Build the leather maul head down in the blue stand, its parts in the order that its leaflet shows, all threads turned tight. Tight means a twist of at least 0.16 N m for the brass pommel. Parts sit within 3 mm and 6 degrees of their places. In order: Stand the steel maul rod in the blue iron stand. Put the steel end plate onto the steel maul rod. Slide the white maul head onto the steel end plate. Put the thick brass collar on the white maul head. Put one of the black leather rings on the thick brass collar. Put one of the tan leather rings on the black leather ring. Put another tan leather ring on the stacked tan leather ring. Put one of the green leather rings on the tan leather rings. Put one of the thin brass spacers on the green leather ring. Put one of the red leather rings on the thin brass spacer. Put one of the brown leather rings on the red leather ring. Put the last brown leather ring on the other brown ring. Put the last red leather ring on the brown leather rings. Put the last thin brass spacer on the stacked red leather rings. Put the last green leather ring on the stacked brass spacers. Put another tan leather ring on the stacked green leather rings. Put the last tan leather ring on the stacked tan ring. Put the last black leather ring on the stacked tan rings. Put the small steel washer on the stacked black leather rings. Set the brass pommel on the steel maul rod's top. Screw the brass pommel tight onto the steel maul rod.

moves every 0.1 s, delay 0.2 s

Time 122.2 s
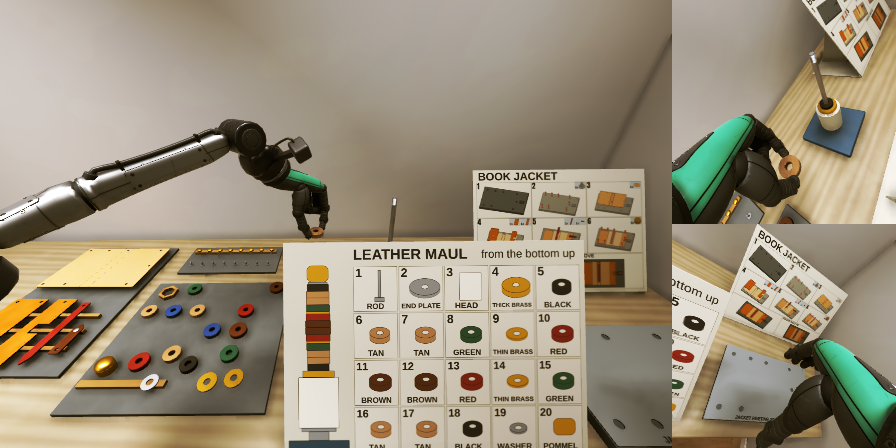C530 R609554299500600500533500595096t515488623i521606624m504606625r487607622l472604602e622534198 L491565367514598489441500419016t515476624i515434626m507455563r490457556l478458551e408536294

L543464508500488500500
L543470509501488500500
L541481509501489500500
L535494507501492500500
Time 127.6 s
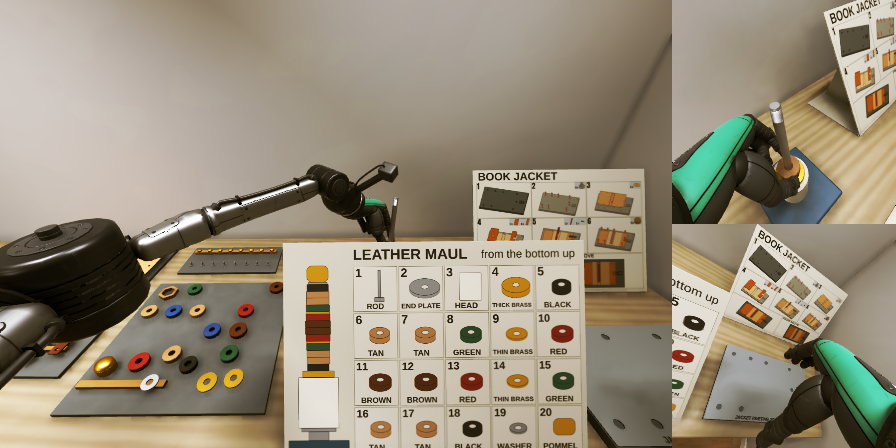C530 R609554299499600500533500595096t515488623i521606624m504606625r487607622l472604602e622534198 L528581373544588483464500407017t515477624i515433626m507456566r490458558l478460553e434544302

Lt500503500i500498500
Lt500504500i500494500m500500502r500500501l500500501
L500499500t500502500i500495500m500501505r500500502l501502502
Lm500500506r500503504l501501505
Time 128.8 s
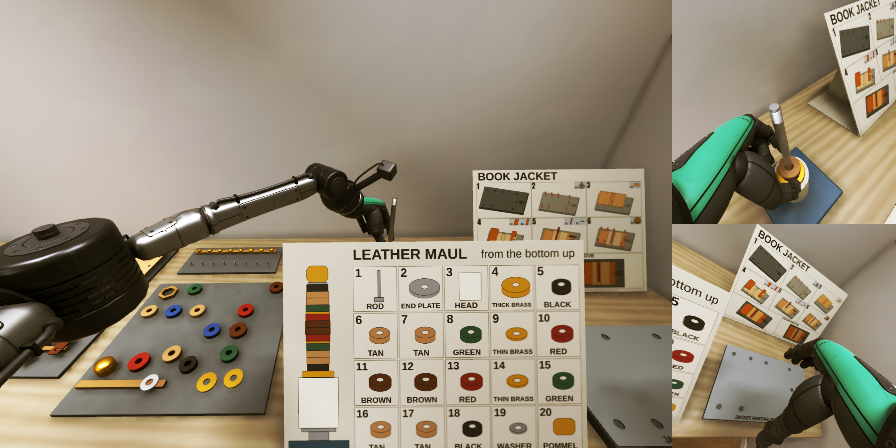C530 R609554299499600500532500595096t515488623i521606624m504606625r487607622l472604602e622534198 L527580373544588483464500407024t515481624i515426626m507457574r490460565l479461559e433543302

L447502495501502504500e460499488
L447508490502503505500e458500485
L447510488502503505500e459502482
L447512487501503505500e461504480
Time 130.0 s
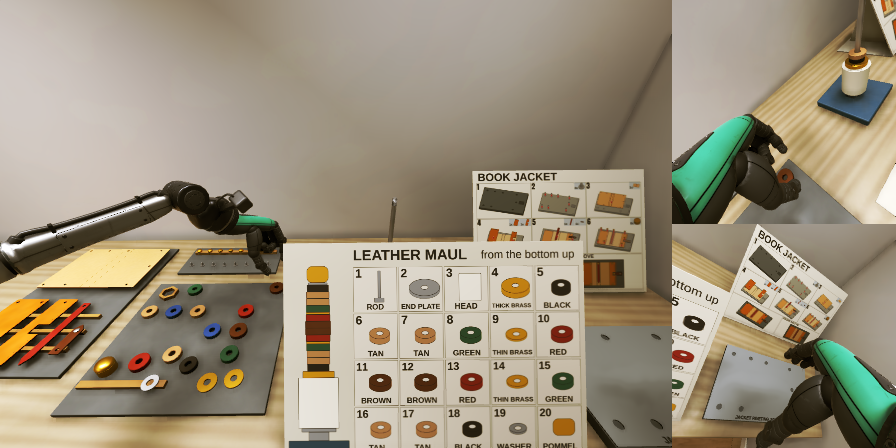C530 R609554300499600500533500595096t515488623i521606624m504606625r487607622l472604602e622534198 L462588364526596488454501411024t515481624i515426626m507457574r490459566l479461559e389546280

L448516488502503504500
L450517488502503504500
L454521488501503504500
L460524490501502504500
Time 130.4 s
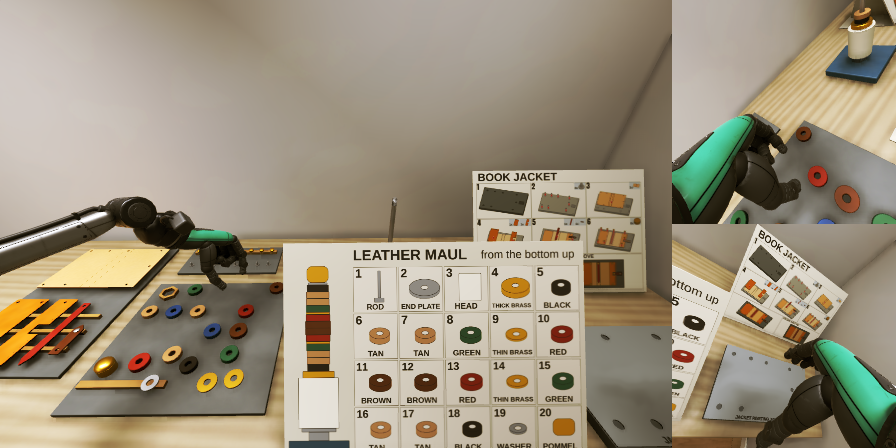C530 R609554300499600500532500595096t515488623i521606624m504606625r487607622l472604602e622534198 L437594359519598490450501413024t515481624i515426626m507457574r490459566l479461559e379547266

L470524493
L481520496
L491512498
hold
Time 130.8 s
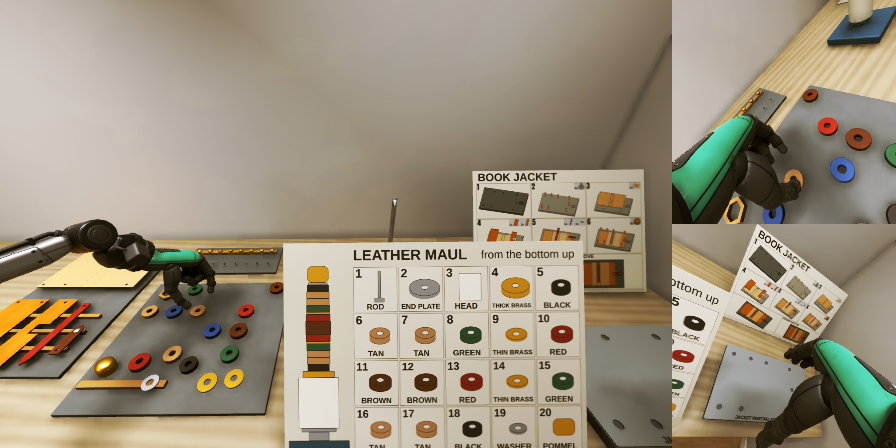C529 R609554300499600500533500595096t515488623i521606624m504606625r487607622l472604602e622534198 L423603356515598491448500415024t515481624i515426626m507457574r490459566l479461559e376548261

hold
hold
L500500500
L500502500500500501500
L500504500
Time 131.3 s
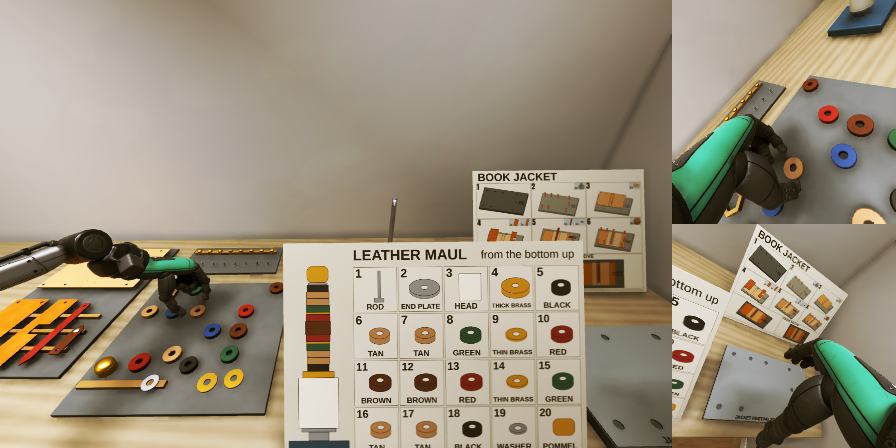C529 R609554300499600500533500595096t515488623i521606624m504606625r487607622l472604602e622534198 L420606355515598491448500415024t515481624i515426626m507457574r490459566l479461559e376548260

L501504500
L500504500
L500505499
L500505499
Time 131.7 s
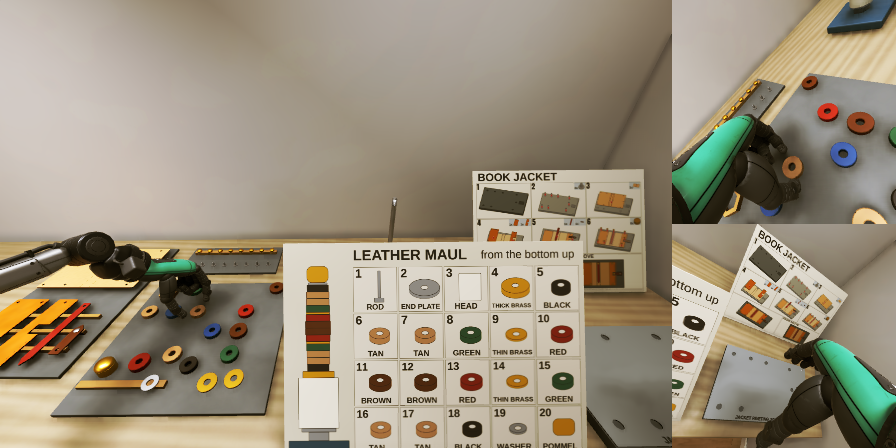C530 R609554300499600500533500595096t515488623i521606624m504606625r487607622l472604602e622534198 L420608355514599491448499415024t515481624i515426626m507457574r490459566l479461559e376548260

L500505500
L500504500
L500503500
L500503500
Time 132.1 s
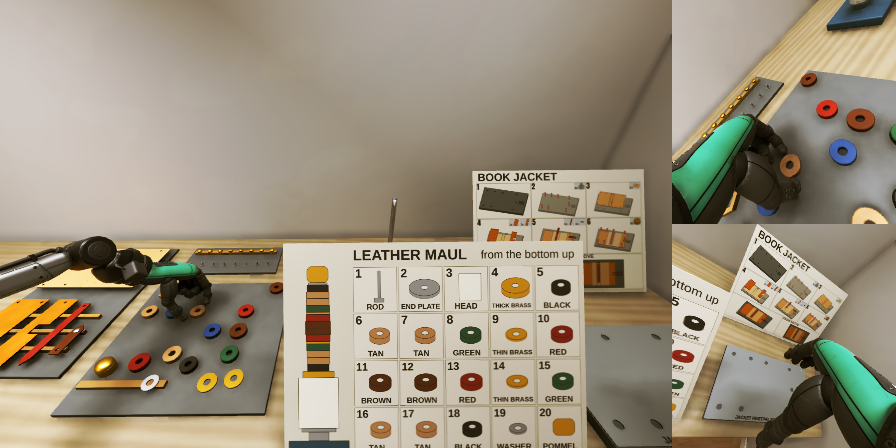C530 R609554300499600500533500595096t515488623i521606624m504606625r487607622l472604602e622534198 L420610355514599491448499415024t515481624i515426626m507457574r490459566l479461559e376549261

L500503500
L501503500
L500500500
hold
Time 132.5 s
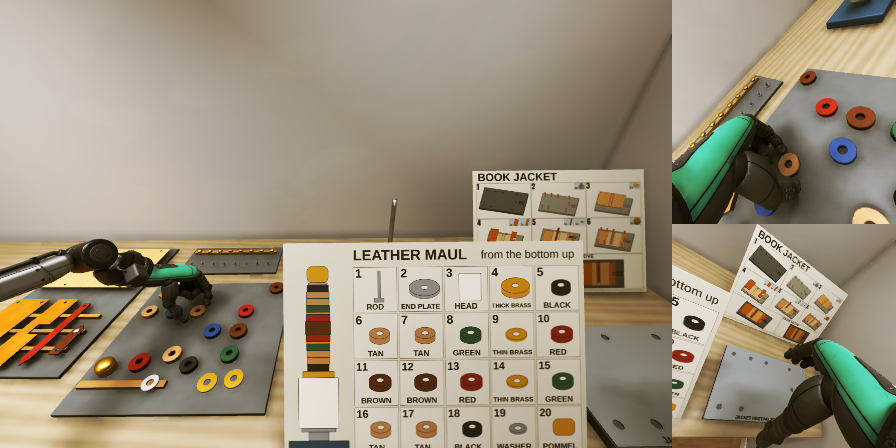C529 R609554300499600500533500595096t515488623i521606624m504606625r487607622l472604602e622534198 L420611355514599491448500415024t515481624i515426626m507457574r490459566l479461559e377549261

hold
Li500499499
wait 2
Lt500497500i500503500
Lt500496501
Lt500496500
Lt500496500i500503500
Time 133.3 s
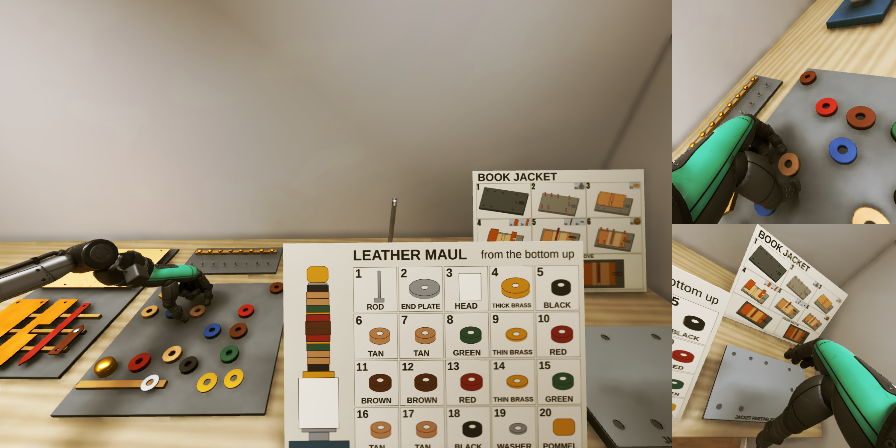C530 R609554300499600500533500595096t515488623i521606624m504606625r487607622l472604602e622534198 L420611355514599491448499415022t515479624i515427625m507457574r490459566l479461559e377549261

Lt500495500i500503501
Li500504500
Lt501500500i500501500
L500500499t501496499i501505499m500500499r500500499l500500499
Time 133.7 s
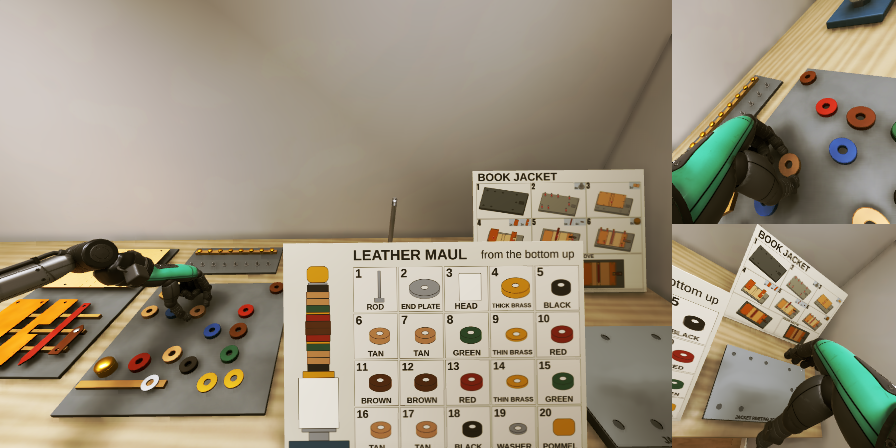C529 R609554300499600500533500595096t515488623i521606624m504606625r487607622l472604602e622534198 L420611355514599491448499415016t515475625i515430626m507457574r490459566l479461559e377549261

Lt501493498i501506498m500500497r500500497l501500497
Lt500496499i501503499
L500498500t500496499i500504499m500500497r500500497l501500497
L500493500m500500497r500500497l500499498
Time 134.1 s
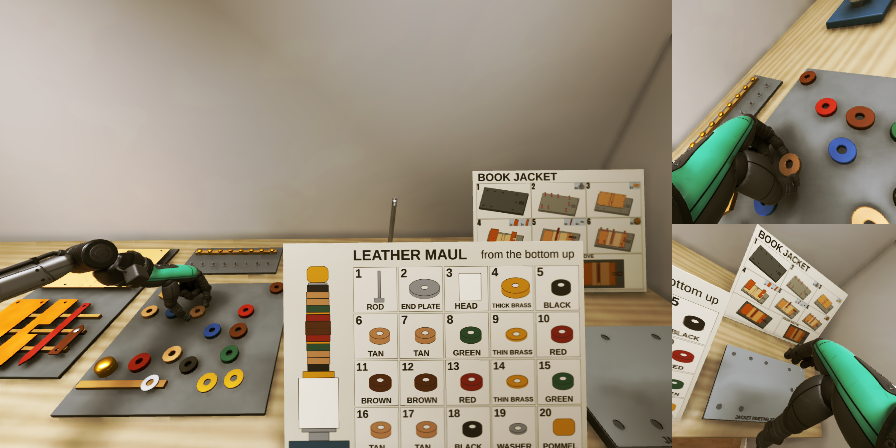C530 R609554300499600500533500595096t515488623i521606624m504606625r487607622l472604602e622534198 L420611355514599491448499415015t515474624i516431625m507456571r490460563l479461557e376549261

L500486500r499499498
L500477500
L502469501501499500500
L510461502500497500500
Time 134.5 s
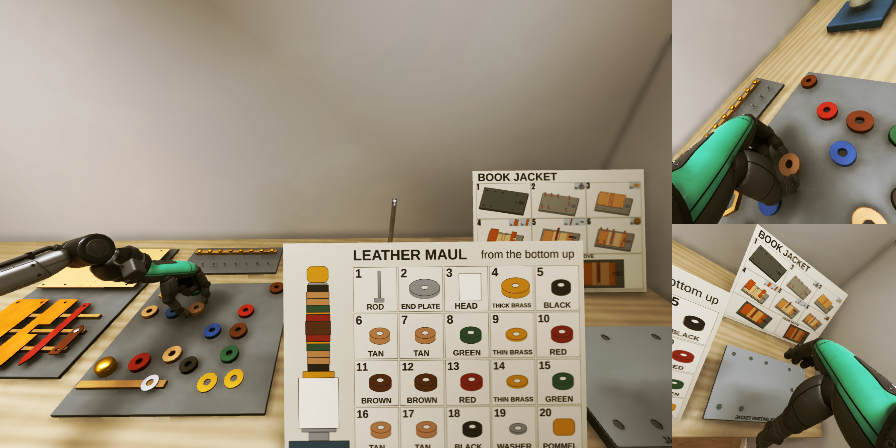C530 R609554300499600500533500595096t515488623i521606624m504606625r487607622l472604602e622534198 L420607355514599491448499415015t515474624i515431625m507456569r490459561l479460555e376549260

L521457504500497500500
L533459506500497500500
L542465508
L547469509500498500500e513493524
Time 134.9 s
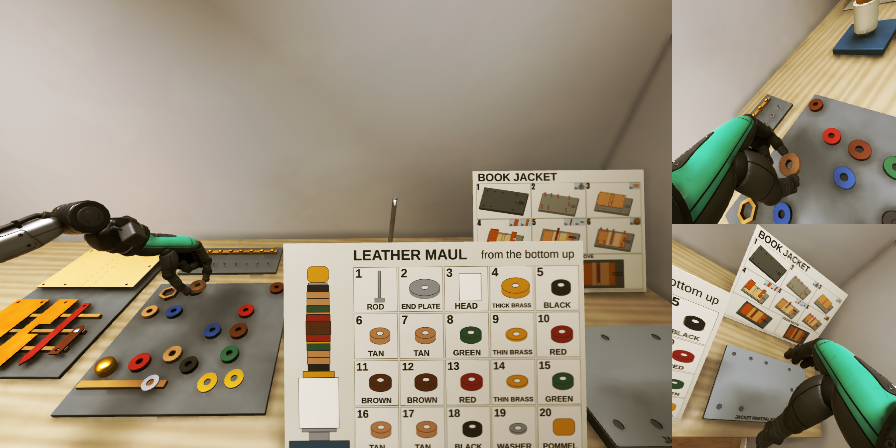C529 R609554300500600500533500595096t515488623i521606624m504606625r487607622l472604602e622534198 L426591356515599492451500413015t515474624i515431625m507456569r490459561l479460555e376546261

L548472509500498500500e516492527
L549473509500498500500e518492527
L550475509500498500500
L550474510501498499500
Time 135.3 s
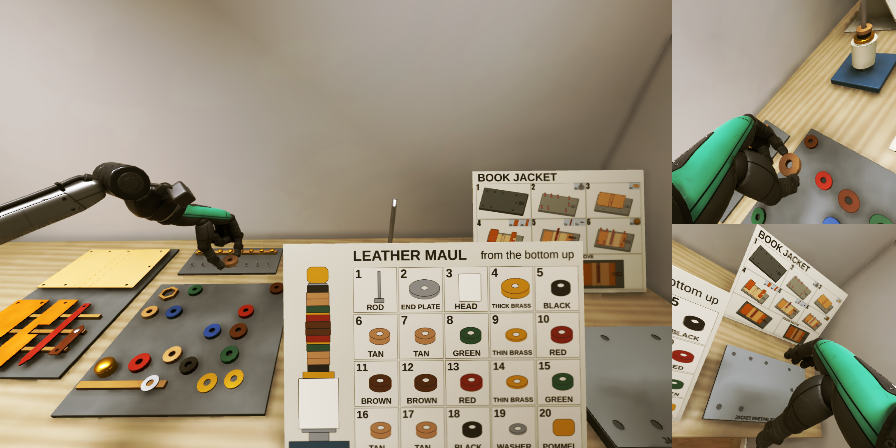C529 R609554300500600500533500595096t515488623i521606624m504606625r487607622l472604602e622534198 L449577360515599492454500411015t515474624i515431625m507456569r490459561l479460555e384543273

L549475509501498499500
L549474509500497500500
L550474509500497500500e533484527
L550474509t499496499
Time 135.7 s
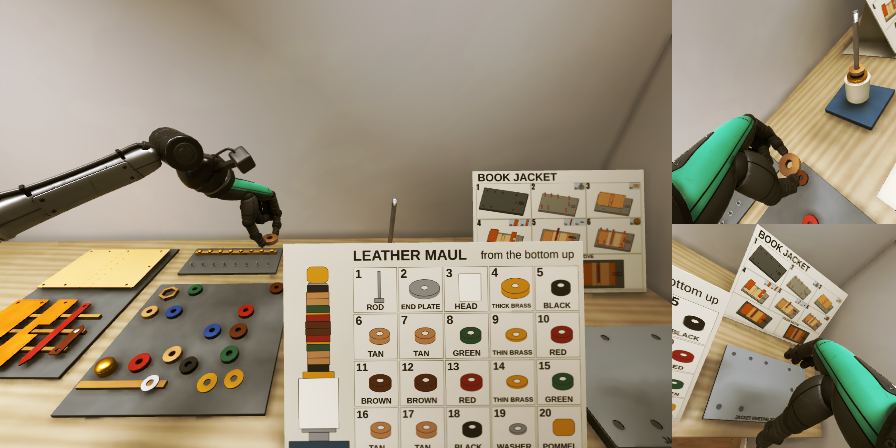C529 R609554300500600500533500595096t515488623i521606624m504606625r487607622l472604602e622534198 L467567363516598493456500410015t515474624i515431625m507456569r490459561l479460555e392540282

L550475509501499500500
L550475509501498500500
L549476509
L550476509501498499500e546482515
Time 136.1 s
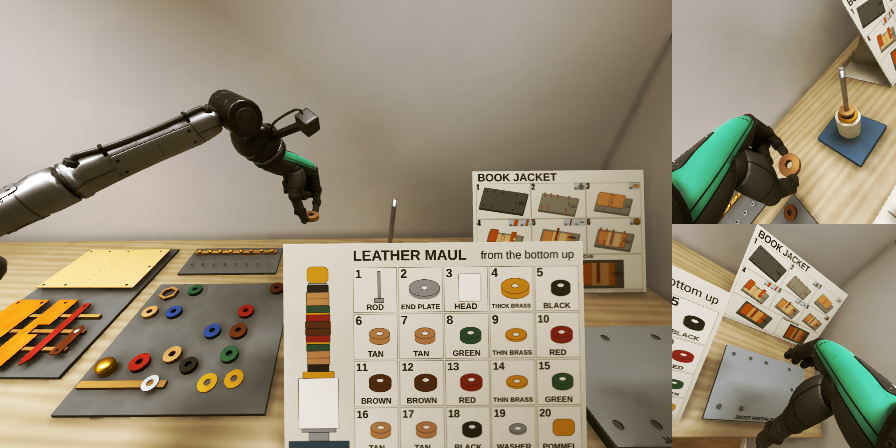C529 R609554300500600500533500595096t515488623i521606624m504606625r487607622l472604602e622534198 L491555368515599493459500409015t514474624i515431625m507456569r490459561l479460555e411533296

L550479509501497500500e548483511
L549484509501497500500e548485507
L545492508
L534500506t500494499i501506499m500500498r500500499l500500499
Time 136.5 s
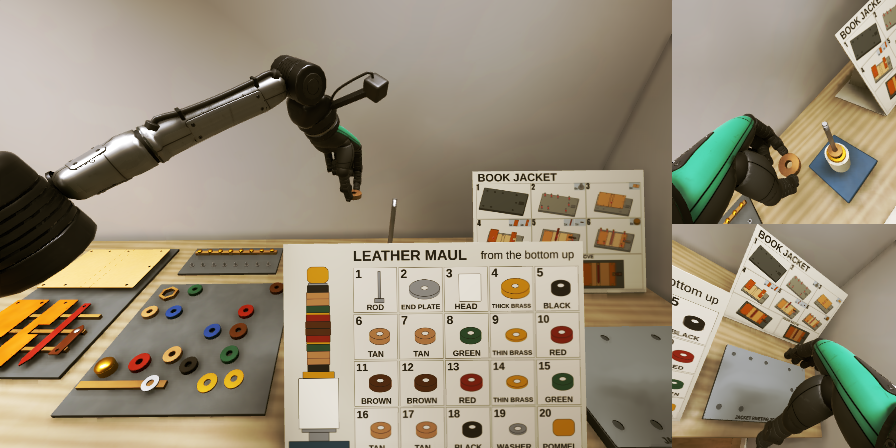C530 R609554300500600500533500595096t515488623i521606624m504606625r487607622l472604602e622534198 L512547371516599494462500407015t514474624i515431625m507456569r490459561l479460555e432525300

L523506504t500493499i501507499r500499498
L510505502t501494499i501506499m500499498l500499498
L502502501t501496500i501504500l500500499
Lm500500501l501500500
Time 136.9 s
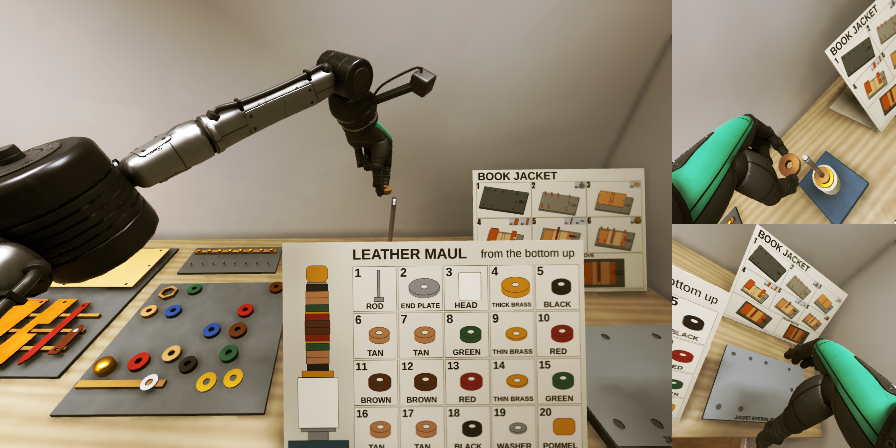C530 R609554299499600500533500595096t515488623i521606624m504606625r487607622l472604602e622534198 L523547373516599494463500407015t514474624i515431625m507456567r490458559l478460554e442525301

L500500500t500496499i500504499r500500501l501500501
hold
Le499491498
Le498483496
Re500500499 Le498482495
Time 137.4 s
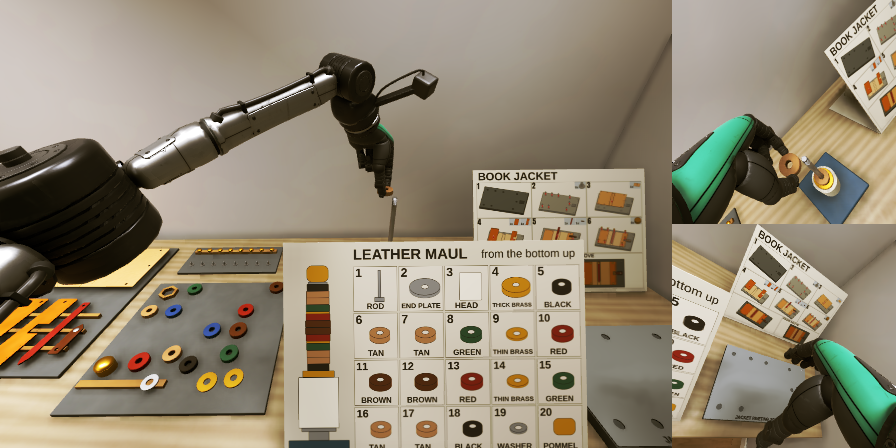C530 R609554299499600500532500595096t515488623i521606624m504606625r487607622l472604602e622534198 L523548373516599494463501407016t514474624i515431625m507456567r490458560l479459554e443524301

Le499485495
Le499487495
hold
hold
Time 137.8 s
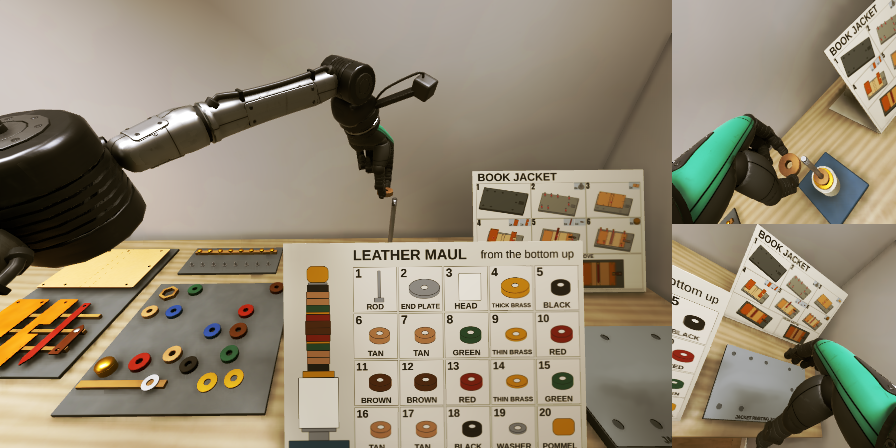C529 R609555300499600500533500595096t515488623i521606624m504606625r487607622l472604602e622534198 L523548373516599494463501407016t514474624i515431625m507456567r490458560l479459554e443517299

L500498500
hold
hold
hold
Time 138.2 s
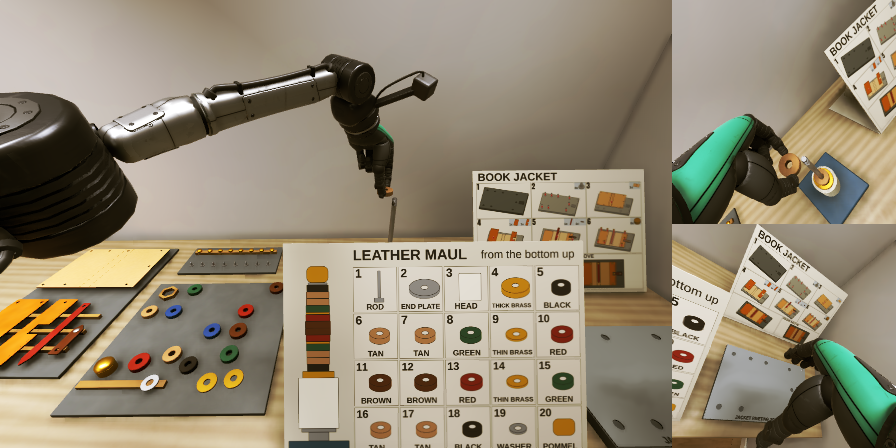C530 R609554300499600500533500595096t515488623i521606624m504606625r487607622l472604602e622534198 L523548373516599494463501407016t514474624i515431625m507456567r490458560l479459554e443517299

L502500499
L504500499500499500500
L505500499
L505500499
L505501498
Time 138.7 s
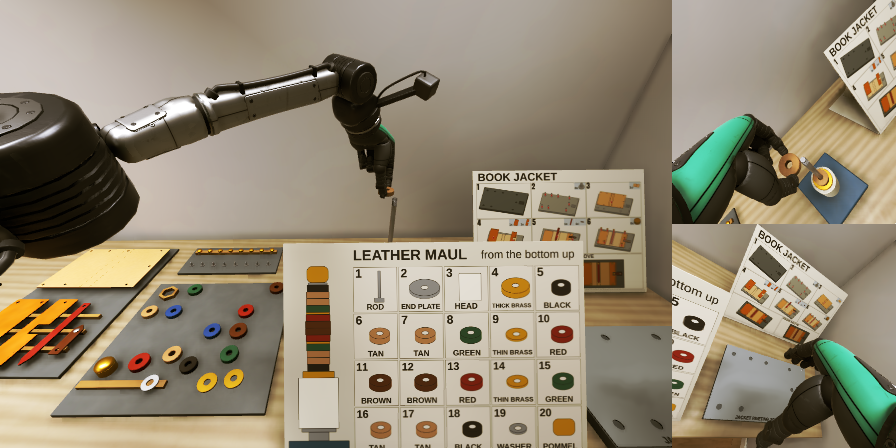C530 R609554300499600500533500595096t515488623i521606624m504606625r487607622l472604602e622534198 L524548373516599494464500407016t514474624i515431625m507456567r490458560l479459554e444517299

L504501499
L504501499499500500500
L505500499
L505500498
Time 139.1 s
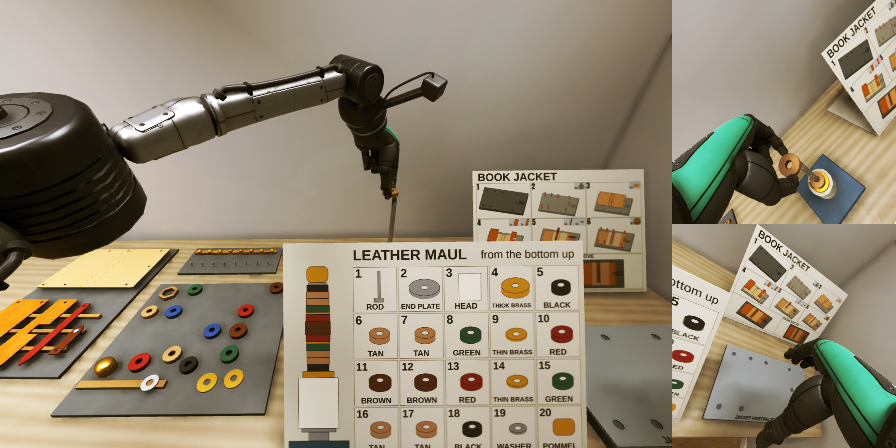C530 R609554300499600500533500595096t515488623i521606624m504606625r487607622l472604602e622534198 L526548373516599494464500407016t514474624i515431625m507456567r490458560l479459554e445517299

L504500498
L502501499
L501502500
L500504500
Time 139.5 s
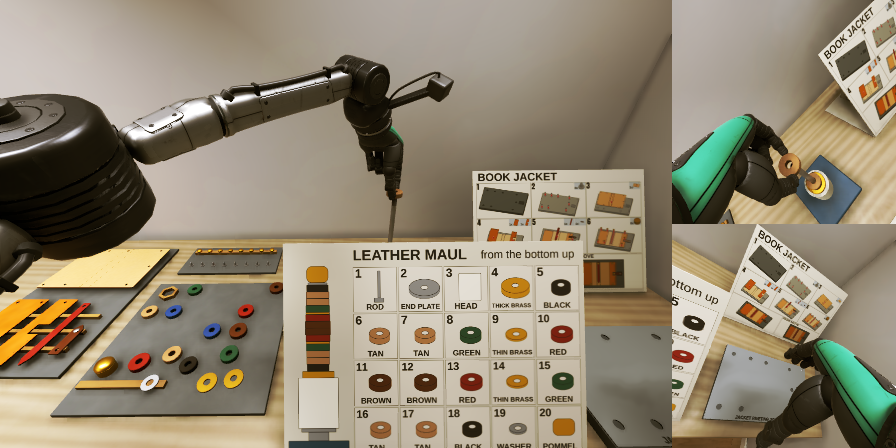C530 R609554300499600500533500595096t515488623i521606624m504606625r487607622l472604602e622534198 L528549372516598493463500407016t514474624i515431625m507456567r490458560l479459554e447517299

L500505500
L499505500
L499505500e498498499
L499506500
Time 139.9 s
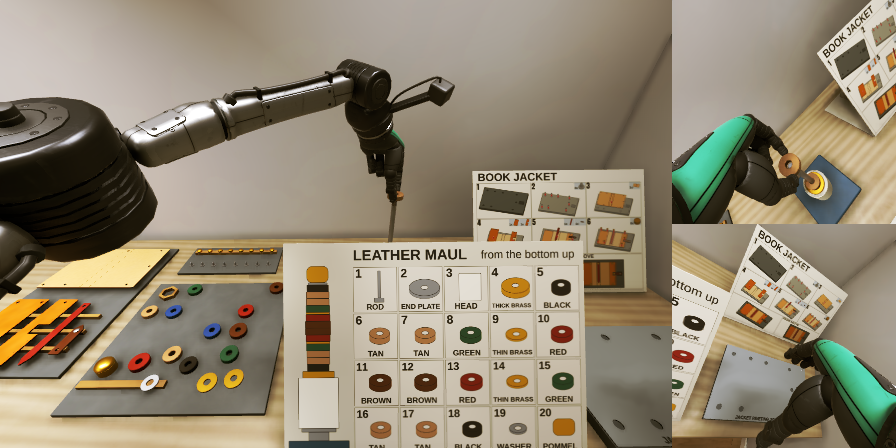C530 R609554300499600500533500595096t515488623i521606624m504606625r487607622l472604602e622534198 L528551372516598493464500407016t514474624i515431625m507456567r490458560l479459554e446518299

L500505500
hold
hold
hold
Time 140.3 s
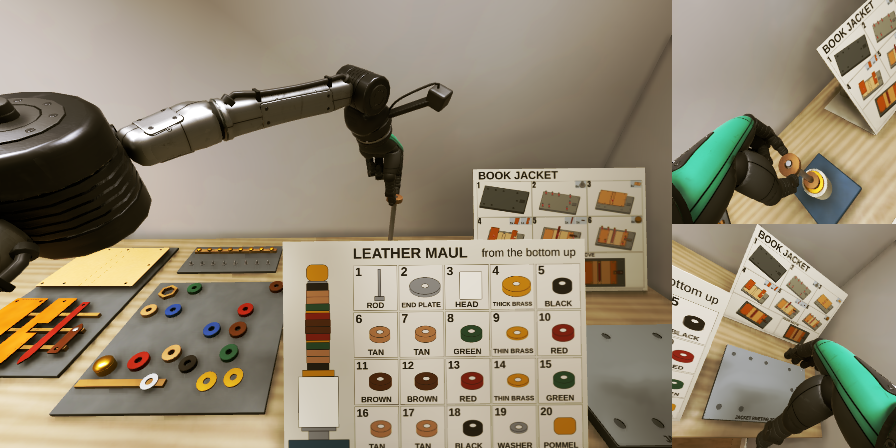C530 R609554299499600500532500595096t515488623i521606624m504606625r487607622l472604602e622534198 L528552372516598493464500407016t514474624i515431625m507456567r490458560l479459554e446517299

L499506500498500493500
L498512500495500486500
L495516501494500483500
L496517501494500483500t501496499r500501501
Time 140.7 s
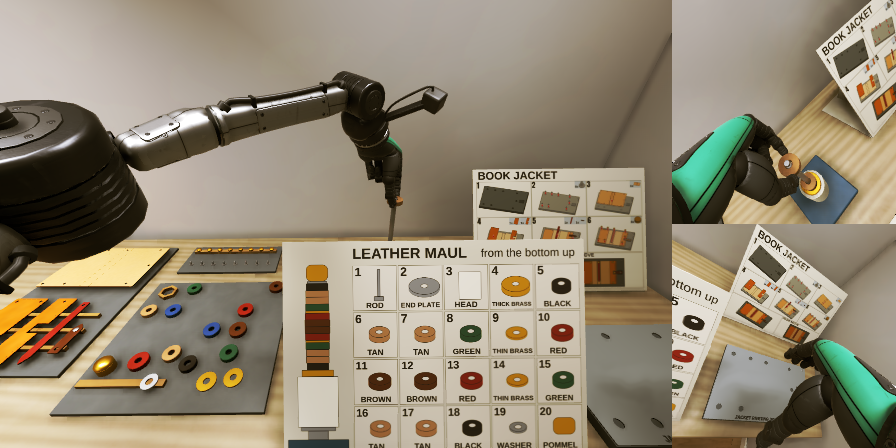C530 R609554299499600500532500595096t515488623i521606624m504606625r487607622l472604602e622534198 L528555372525596490464500407016t514474624i515431625m507456567r490458560l479459554e442520300

L498525501495500487500
L499533500497500492500
L500539499e493518502
L500538500e497514501
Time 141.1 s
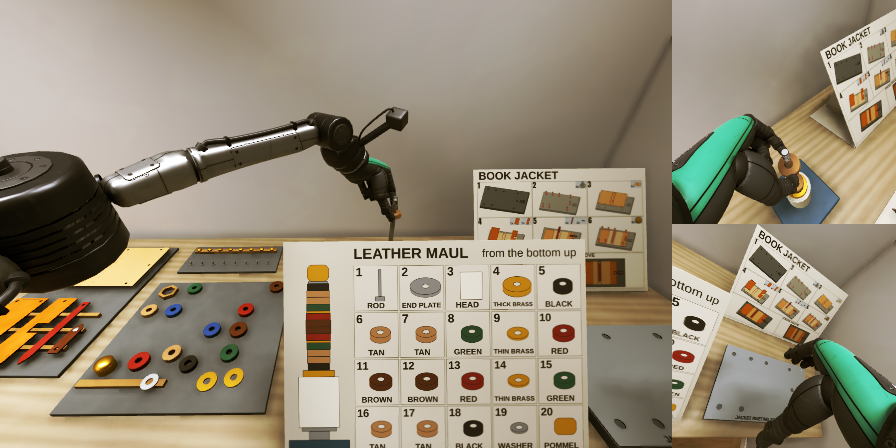C530 R609554299499600500532500595096t515488623i521606624m504606625r487607622l472604602e622534198 L528563372542589484464500407016t515474624i515431625m507456567r490459561l479459554e435527301

L500529500
L500521499
L500510500
L500503500
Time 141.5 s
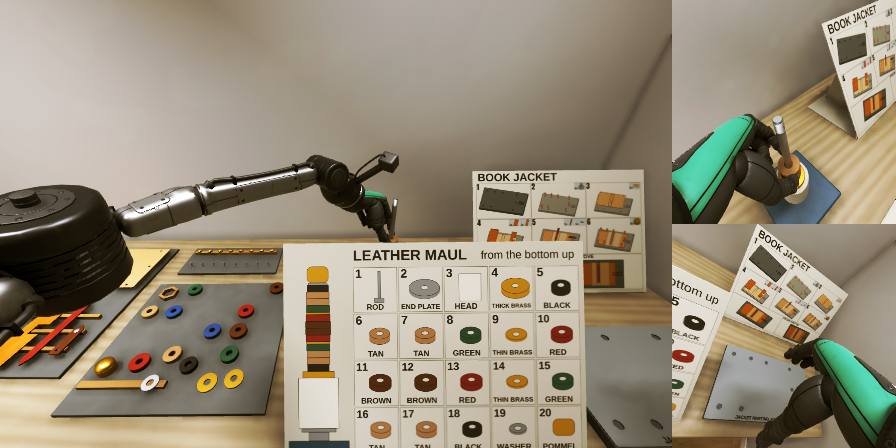C529 R609554300499600500533500595096t515488623i521606624m504606625r487607622l472604602e622534198 L528578372543589483464500407016t515474624i515431625m507456568r490459561l479459554e433535302

hold
hold
hold
Lt500497500i500503500
Lt500499500i500501500
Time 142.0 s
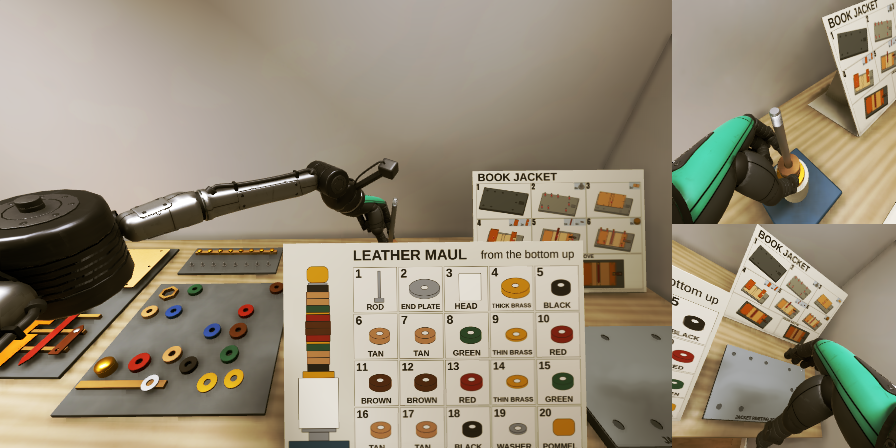C529 R609554300499600500533500595096t515488623i521606624m504606625r487607622l472604602e622534198 L528579372543589484464500407016t515474624i515431625m507456568r490459561l479459554e433536302

Lt500501500i500499500
Lt500501500
Lt500502500i500498500
Lt500503500i500498500
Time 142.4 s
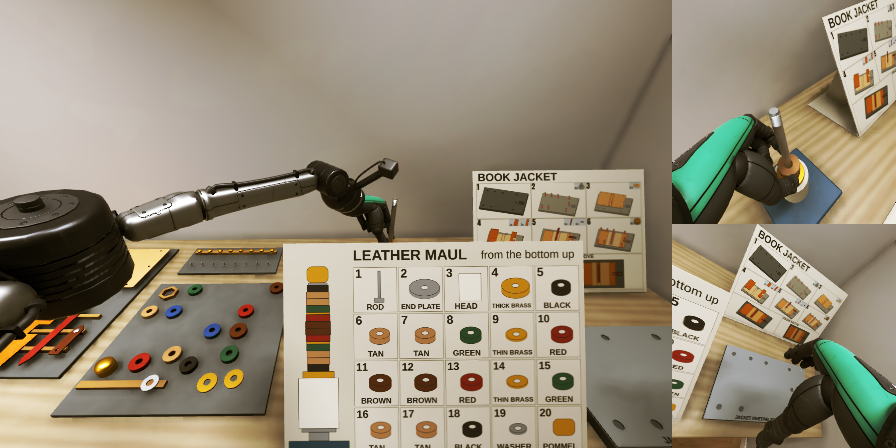C529 R609554300499600500533500595096t515488623i521606624m504606625r487607622l472604602e622534198 L528579372543589484464500407017t515475624i515429625m507456568r490459561l479459554e433536302

Lt500503500i500497500
Lt500504500i500498500m500500503r500500502l500500502
Lm500500505
Lm499500505r500500502
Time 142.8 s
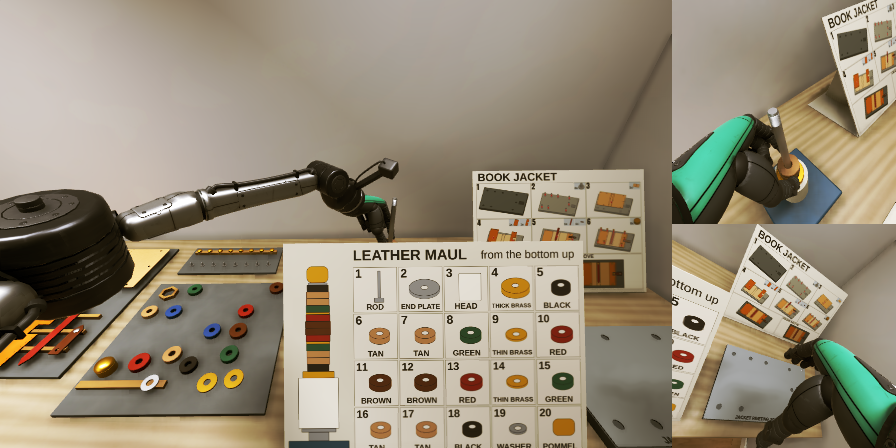C529 R609554300499600500533500595096t515488623i521606624m504606625r487607622l472604602e622534198 L528579372543589483464500407021t514477624i515427625m507456568r490459561l479459554e433536302

Lr500500502l500500502
Lm500500502r500500502
L498498501r500500502
L488494504m500500501l500501501
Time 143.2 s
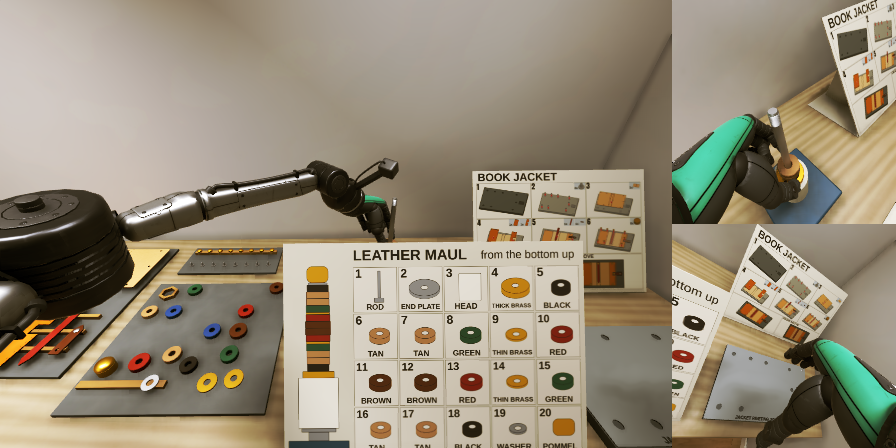C529 R609554300499600500533500595096t515488623i521606624m504606625r487607622l472604602e622534198 L528579372543589483464500407024t514480624i515426625m506456573r490459564l478459557e433536302

L476490508r500501501
L463491508501500501500r500501501
L454494507501500502500l501500501e471497493
L449501503501501503500e466498490
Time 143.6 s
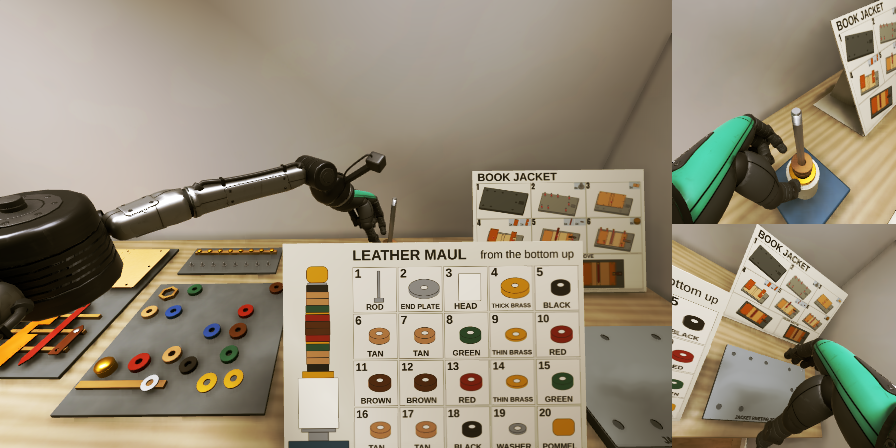C529 R609554300499600500532500595096t515488623i521606624m504606625r487607622l472604602e622534198 L521576375543589484464501407024t514480624i515426625m506457574r490460565l478460558e430536302

L448507499501501504500l501500501
L448511497501500505500
L448510497502500505500l500501500
L447511497501500504500e469503484
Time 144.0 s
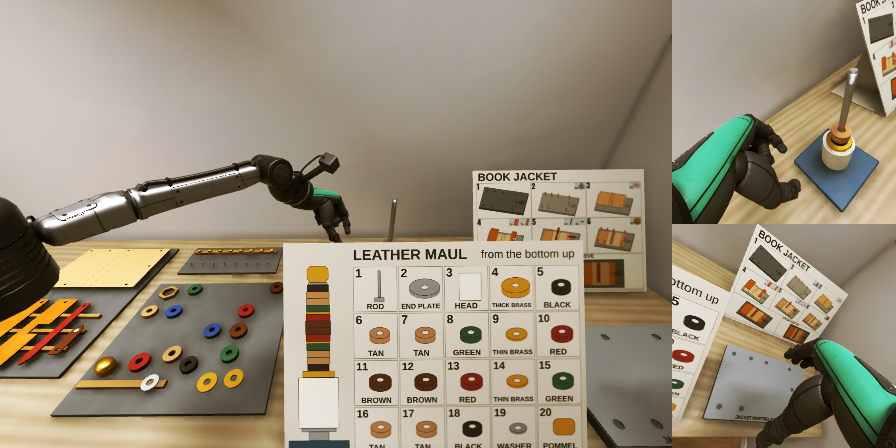C530 R609554299499600500533500595096t515488623i521606624m504606625r487607622l472604602e622534198 L497578376538591486464501407024t514480624i515426625m506457574r490460566l479460559e413536296

L447511497501500504500e471502483
L448511497501500505500e474503483
L448511497501500505500e476506483
L448511497501501504500e478505483
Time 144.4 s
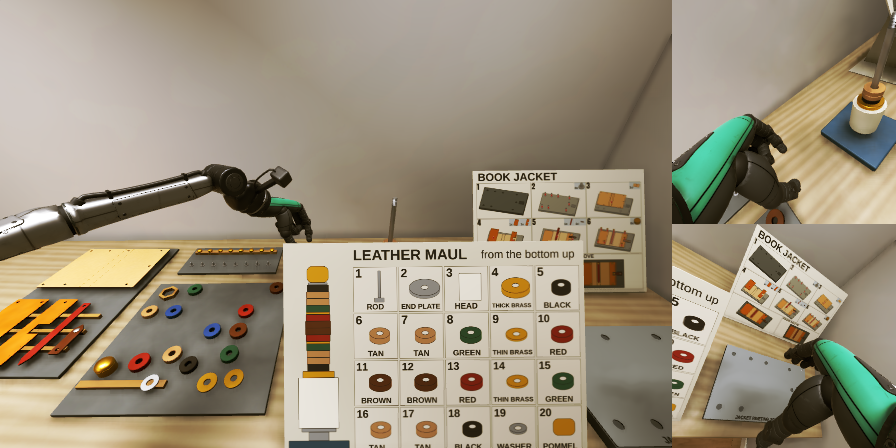C530 R609554300499600500533500595096t515488623i521606624m504606625r487607622l472604602e622534198 L474583375532594488464501407024t514480624i515426625m506457574r490460566l479461559e400537289

L448511497501501504500e480504483
L448511497502500505500e480504481
L448511497501500505500e483504483
L448512497501500504500e485505484
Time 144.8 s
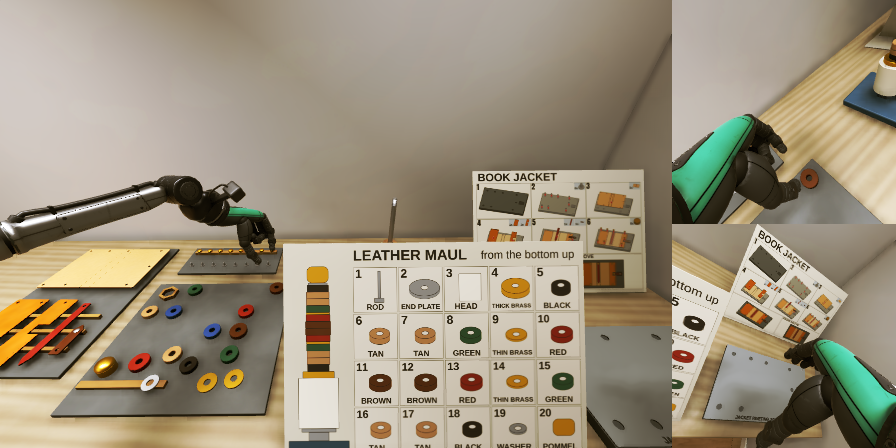C529 R609554300499600500532500595096t515488623i521606624m504606625r487607622l472604602e622534198 L455587374527596490463501407024t514480624i515426625m506457574r490460566l479461559e393539283

L448513498501500503500e487505485
L448515498501500504500
L450518497501500504500
L455521498501500504500
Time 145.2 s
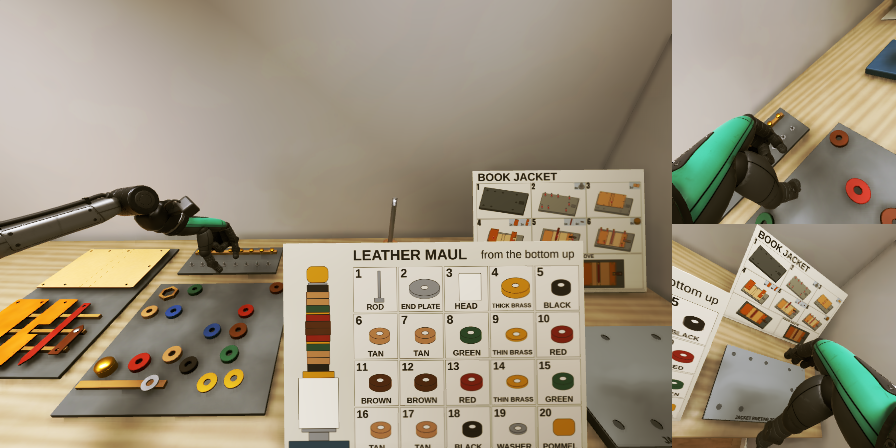C530 R609554300499600500533500595096t515488623i521606624m504606625r487607622l472604602e622534198 L432593373521597492463501407024t514480624i515426625m506457574r490460566l479461559e386541276

L461524498501500503500
L471523498501500502500
L481519499
L492511500
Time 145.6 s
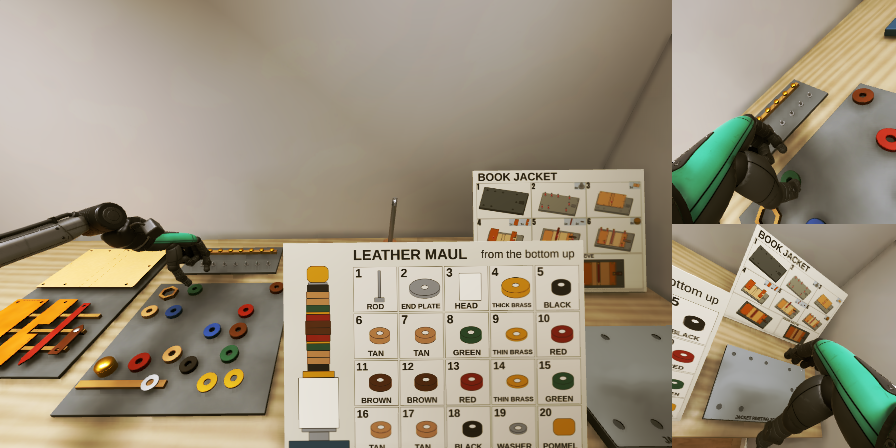C530 R609554300499600500532500595096t515488623i521606624m504606625r487607622l472604602e622534198 L414602373517598494463500407024t514480624i515426625m506457574r490460566l479461559e383544272

L498504500
hold
hold
L501501499
L501502499
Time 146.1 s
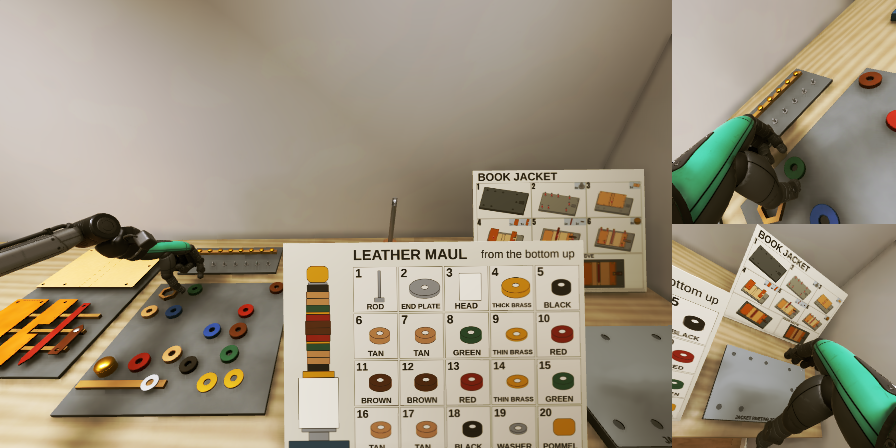C530 R609554300499600500533500595096t515488623i521606624m504606625r487607622l472604602e622534198 L410606373516598494463500407024t514480624i515426625m506457574r490460566l479461559e382546271

L501503499
L501504500
L500505500
L500505500
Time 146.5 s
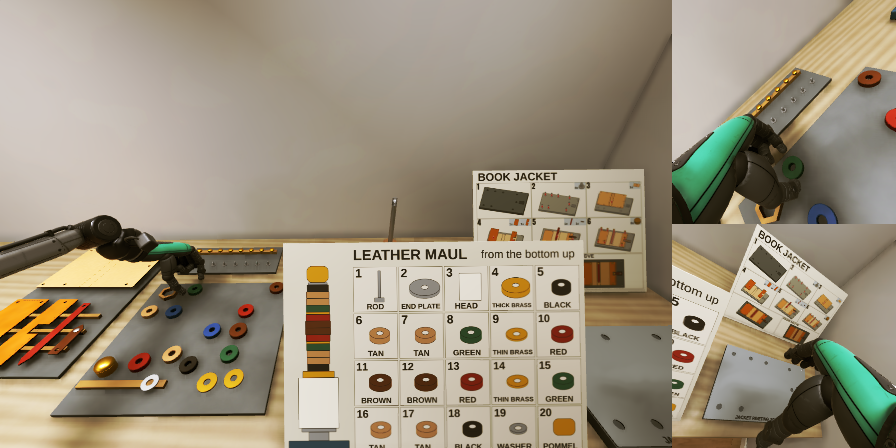C530 R609554300499600500533500595096t515488623i521606624m504606625r487607622l472604602e622534198 L411608372516598494463500407024t514480624i515426625m506457574r490460566l479461559e382547271

L500505500
L500505500
L500504500
L500503500
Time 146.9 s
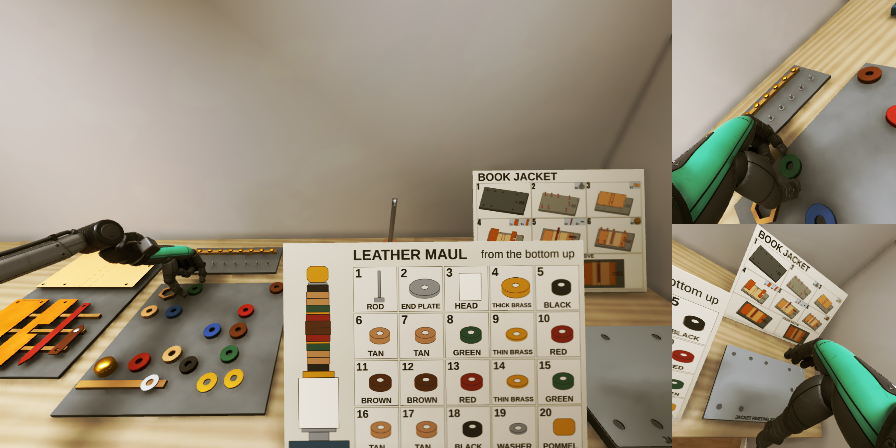C530 R609554300499600500532500595096t515488623i521606624m504606625r487607622l472604602e622534198 L411610372516598494463500407024t514480624i515426625m506457574r490460566l479461559e383547272

L500503500
L499503499
L499503499
L500500500t501501500
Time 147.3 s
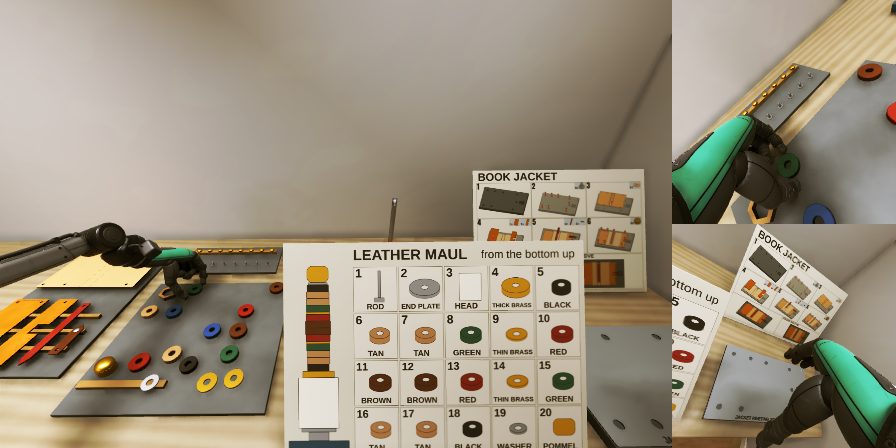C530 R609554300499600500532500595096t515488623i521606624m504606625r487607622l472604602e622534198 L411611373516598494463501407024t514480624i515426625m506457574r490460566l479461559e383548272

hold
hold
hold
hold
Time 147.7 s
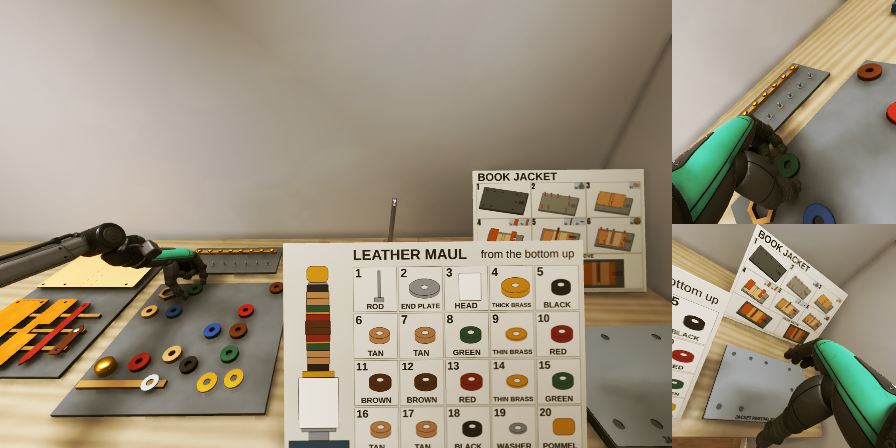C530 R609554300499600500533500595096t515488623i521606624m504606625r487607622l472604602e622534198 L411611373516598494463501407025t515481624i515426625m506456574r490460566l479461559e383548272

hold
Lt500495500i500505500
hold
Li500505500
Lt500496500i500505500
Li500505500
L499500499t499500500i500503500
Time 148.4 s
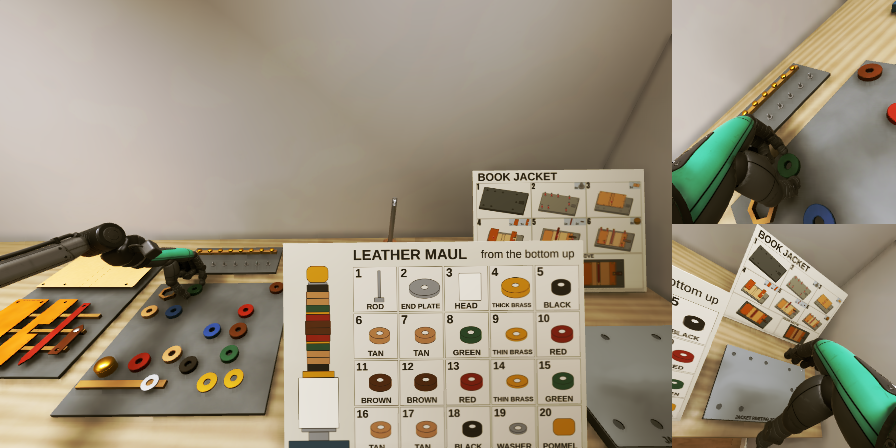C530 R609554300499600500533500595096t515488623i521606624m504606625r487607622l472604602e622534198 L411611373516598494463501407018t515476624i515430626m506456574r490460566l479461559e383548272

Lt500497500i501505499
Lt500492498i501509497m500500497r500500497l500499498
L500497500l501500497
L501492500t501490498i501509498m500500497r500500497l501499497
L501484501i501508499m500500497r500500497l501499498
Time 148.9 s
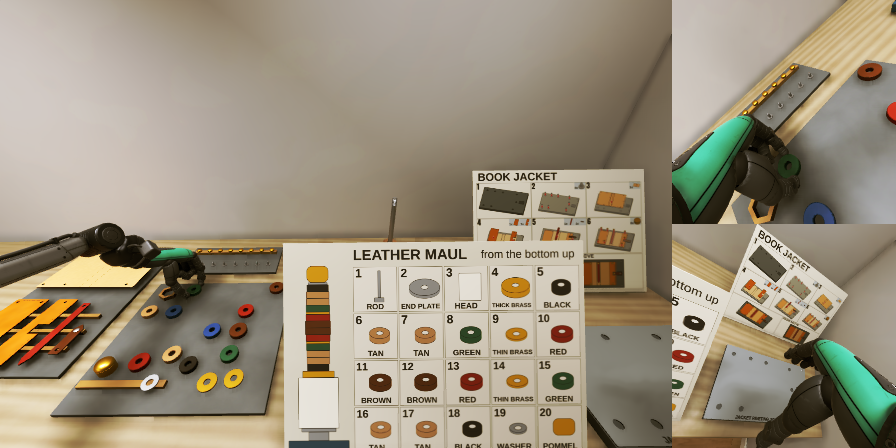C530 R609554300499600500533500595096t515488623i521606624m504606625r487607622l472604602e622534198 L411611372516598494463500407016t515476624i515432625m506456573r490460565l479461559e383548272

L500476500m500500497r500500497l500500498
L504468500t501491498i501509498m500500497r500500497l500500498
L512461500
L523459501m500500497r500499497l500499498
